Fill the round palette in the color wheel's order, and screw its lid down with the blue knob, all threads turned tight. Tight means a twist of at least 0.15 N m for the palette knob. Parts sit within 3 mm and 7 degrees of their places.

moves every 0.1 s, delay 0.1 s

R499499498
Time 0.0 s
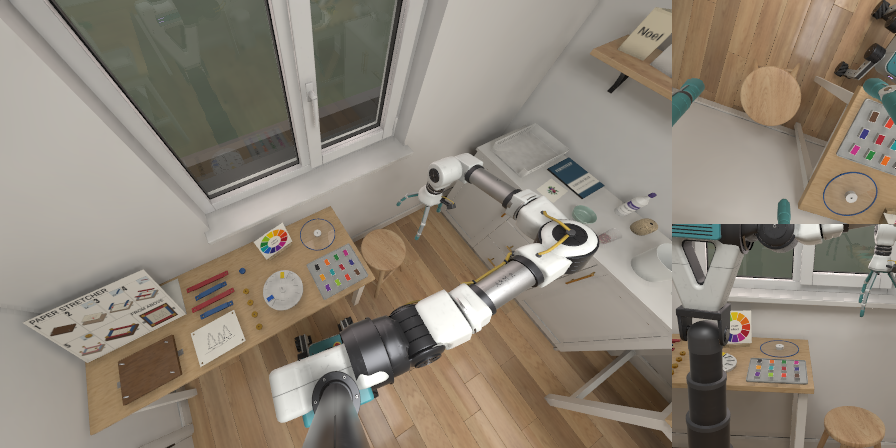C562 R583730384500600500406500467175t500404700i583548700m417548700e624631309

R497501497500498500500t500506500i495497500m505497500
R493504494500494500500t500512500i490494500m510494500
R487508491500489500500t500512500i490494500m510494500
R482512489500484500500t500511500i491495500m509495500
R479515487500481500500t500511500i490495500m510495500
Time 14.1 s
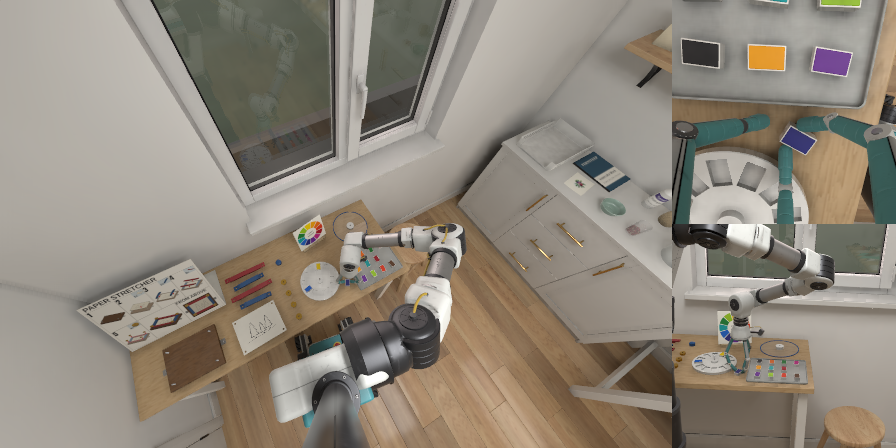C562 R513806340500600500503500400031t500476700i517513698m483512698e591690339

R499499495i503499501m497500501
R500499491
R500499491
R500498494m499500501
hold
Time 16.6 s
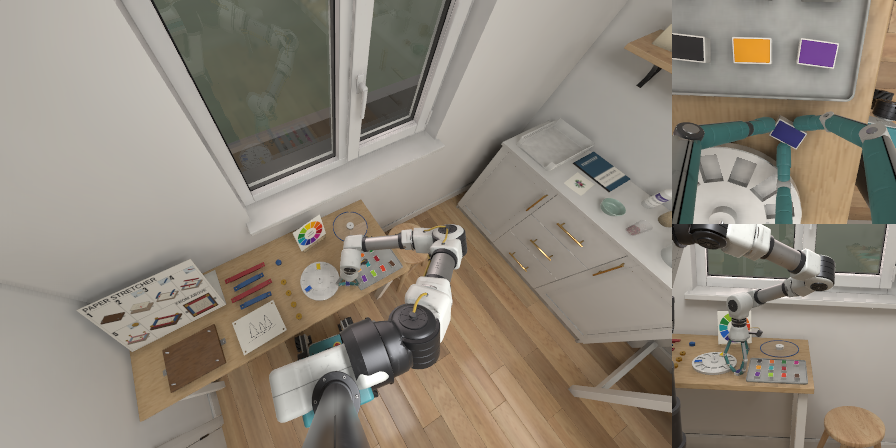C562 R513806337500600500501500400021t500484698i515509699m485508699e591691338

R497492498500501500500
R494480497500503500500
R482473493500507500500
R463475487500511499500e477504513
R446483481500515499500e459515517
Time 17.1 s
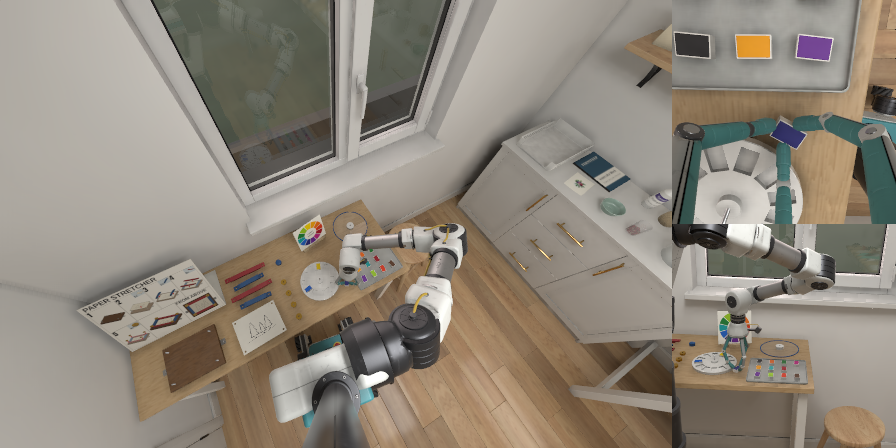C562 R509799336499600500496500400020t500485698i515508699m485508699e588691340

R436491478500517499500e447523516
R434496477501518500500e444526511
R435500476501517500500e443528506
R444504479500515500500e450525502
R458509484500512500500m517493494e462520498
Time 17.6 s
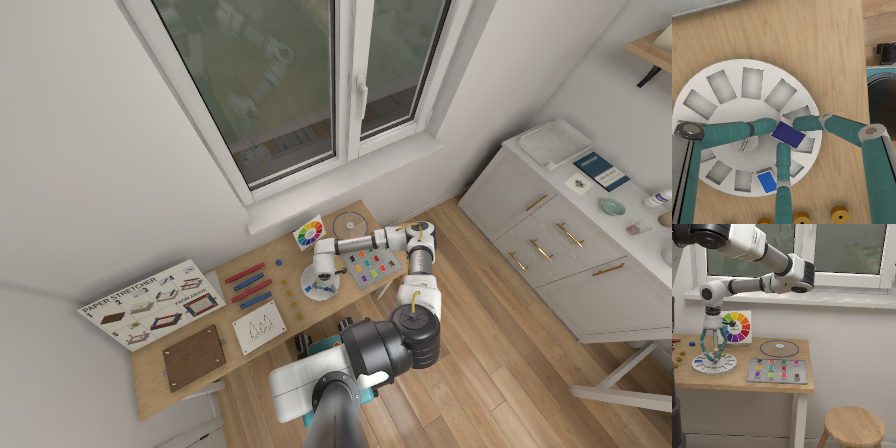C562 R483797327500600500472500404020t500485698i515508699m485508699e564702345

R474510490500508501500
hold
hold
hold
hold
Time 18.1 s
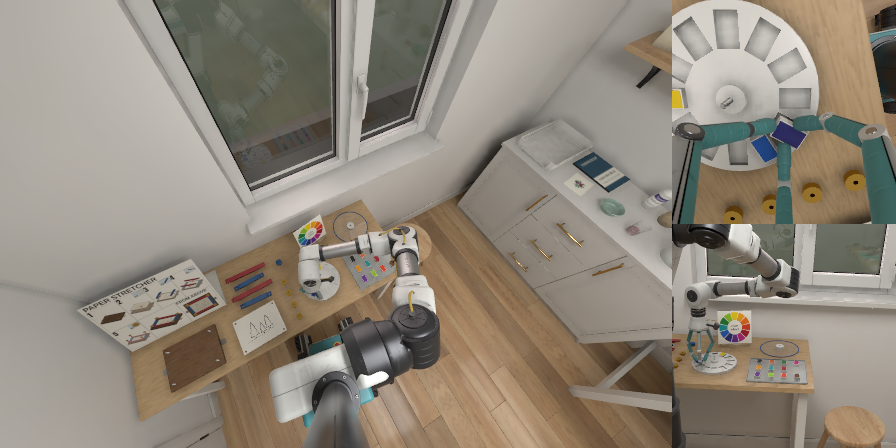C561 R474800324499600500463500407020t500485698i515509699m486508699e558706344

hold
R499499499
hold
R499499500t500510497i482492493
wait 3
R499500499
R499502499
R499504499500500499500
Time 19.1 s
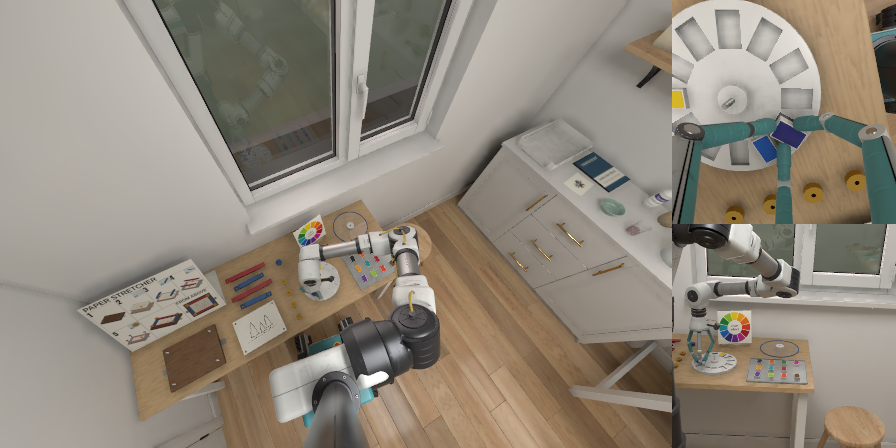C562 R474800324499600500463500407020t500485698i515509699m485508699e558706344

R499505499
R499506499
R499506499
R499506499
hold
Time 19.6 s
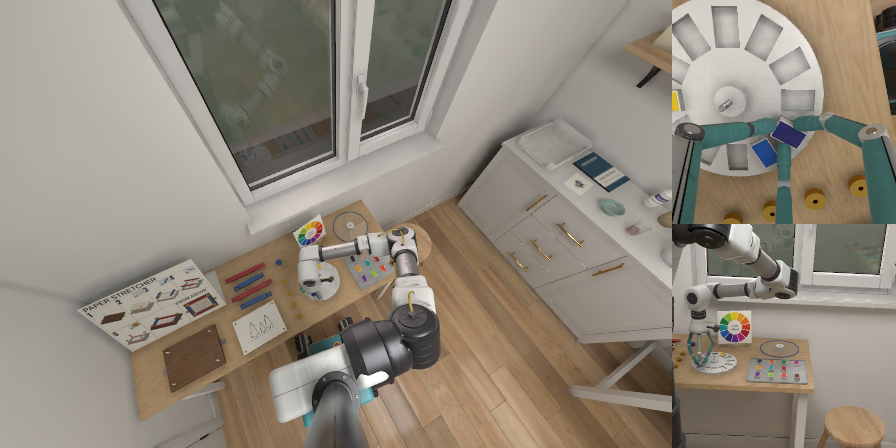C562 R474803324500600500463500407020t500485698i515509699m485508699e557707343

hold
hold
R500499499
hold
Rm518493494
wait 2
Rt500508498i485493495m515494495
Rt500503499i493497498m506498498
Rt500499500i501500500m499500500
Rt500499500i501501500m499501500
Rt500498500i501501500m499501500
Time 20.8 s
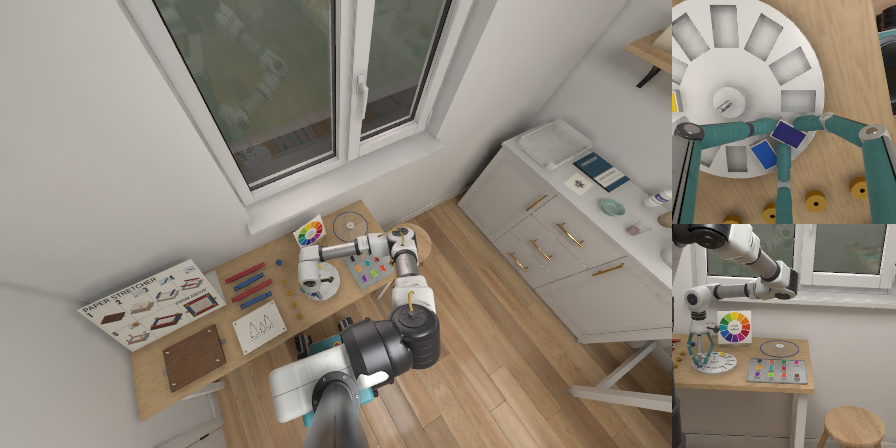C562 R474803324500600500463500407024t500483699i517509699m484509699e557707343

Rt500498500i501501500m499501500
Rt500497500i503502500m497502500
hold
Ri503502500m497502500
hold
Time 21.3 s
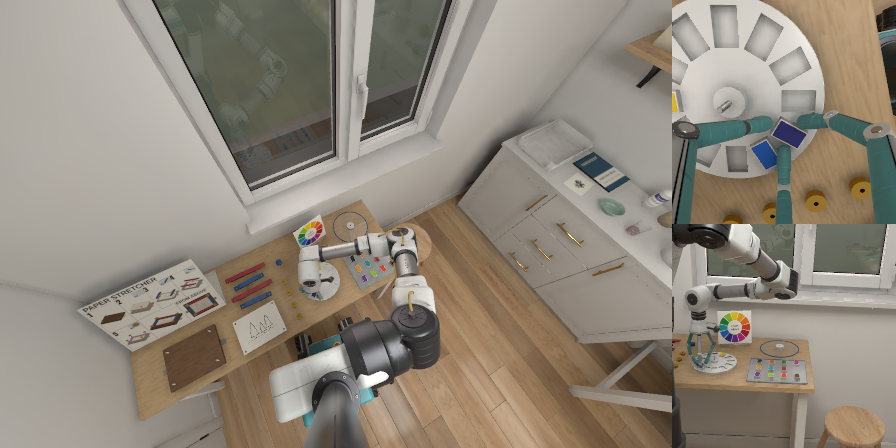C562 R474803324500600500463500407032t500480699i520512699m480512699e557707343

hold
R502491500500499500500
R506482502500497500500
R517478509501493500500t500499500
R529482516501489500500t500498500
R538489521500486500500t500497500
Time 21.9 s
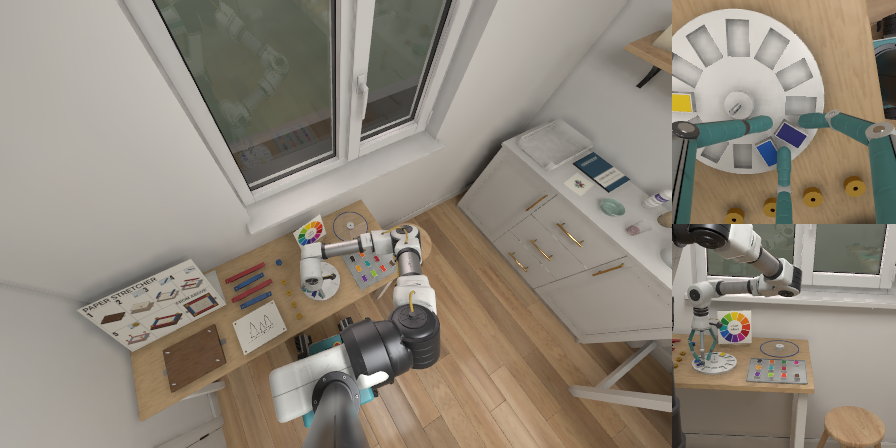C561 R479798327500600501470500405033t500479699i521512699m480512699e563702345

R542495523500485500500t500498500
R542498523500485500500t500499501
R542499523500485500500
R542499523500485500500e538476495
R542499524500484500500
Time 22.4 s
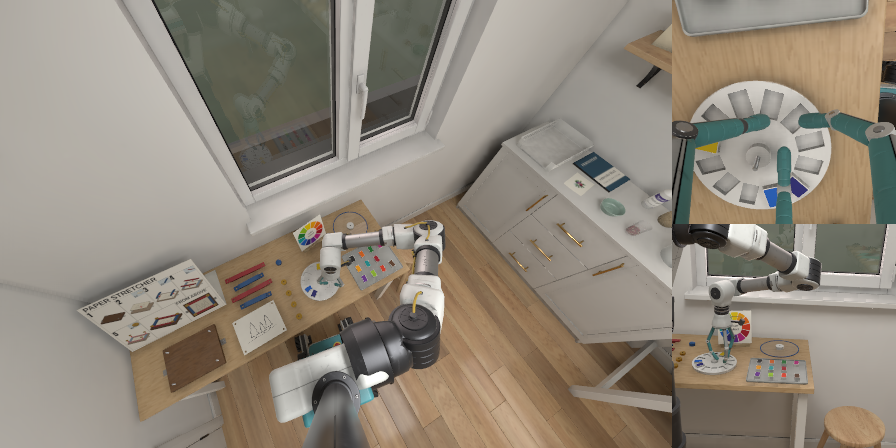C562 R497797337499600500492500400034t500477700i521512699m480512699e581693344

R542498524500484499500
R542499523500484499500
R542499523500485500500
R542499523500485500500
R543499523500485500500
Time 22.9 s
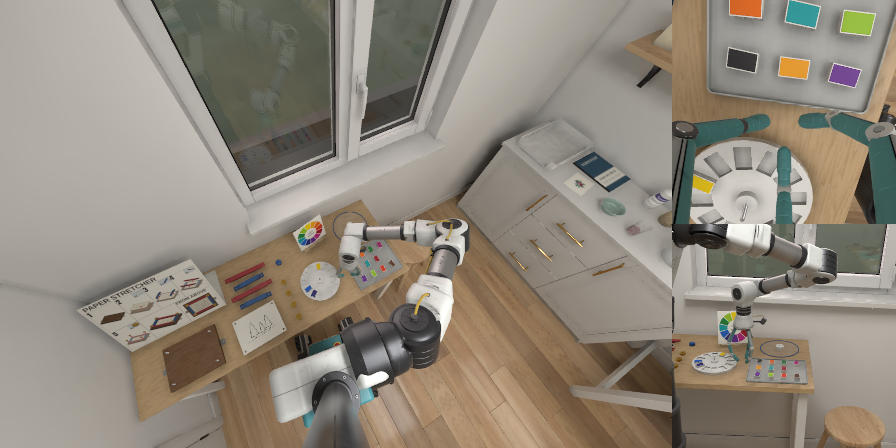C562 R516796348500600500516500401034t500477700i521512699m480512699e595684339

R542499523500485500500
R542500524501485500500
R541502523501485500500e522483487
R535506519501487499500e515489490
R526510514500489500500
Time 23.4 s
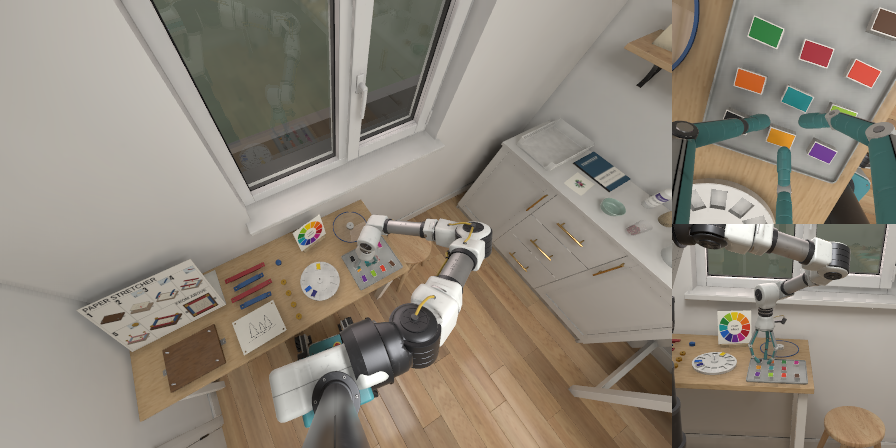C562 R534798359500600500537500407034t500477700i521512699m480512699e605677333

R514509508
R506505503500497500500
hold
hold
hold
R499502498
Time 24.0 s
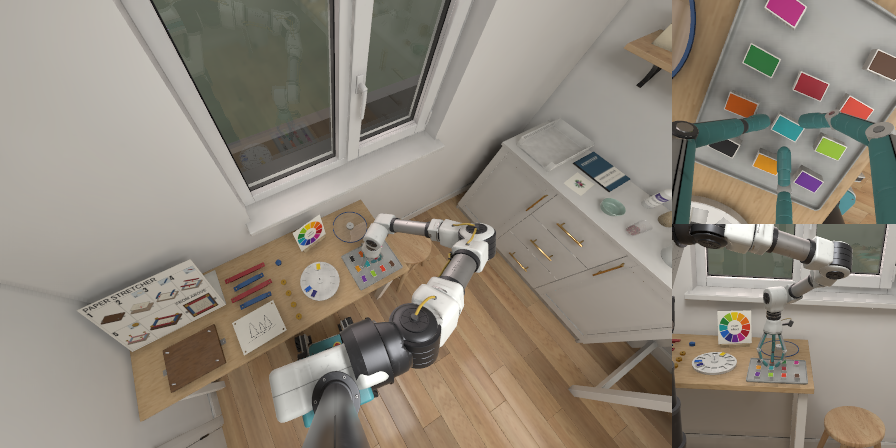C562 R537801361500600500543500410034t500477700i521512699m480512699e605678332

R499506498
R499510498
R500511499
hold
R499503498
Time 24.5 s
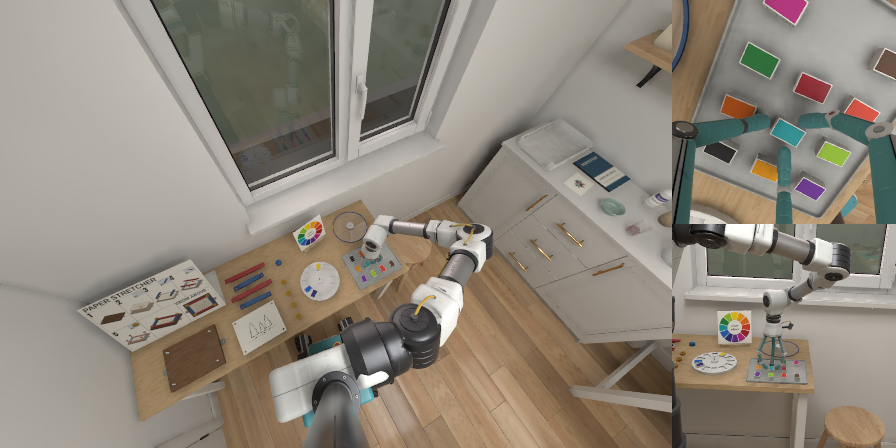C562 R537804361500600500543500410034t500477700i521512699m480512699e604680333

hold
hold
hold
Rt500503500i498499500m502499500
Rt500505500i496498500m503498500
Rt500505500m503498500
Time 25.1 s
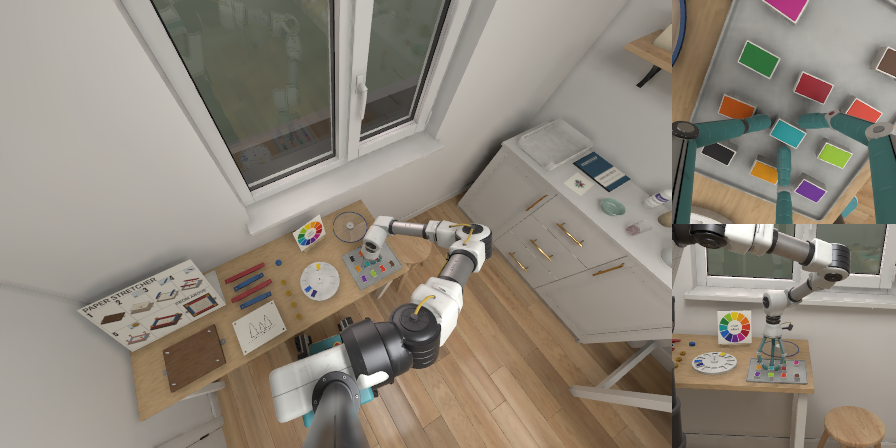C562 R537805361500600500543500410030t500480700i519511699m481511699e604680333

Rt500504500i497498500m503498500
Ri497498500m503498500
Rt500505499i495497499m505497499
Rt500510497i489493496m511494496
Rt500514495i484490494m516491494
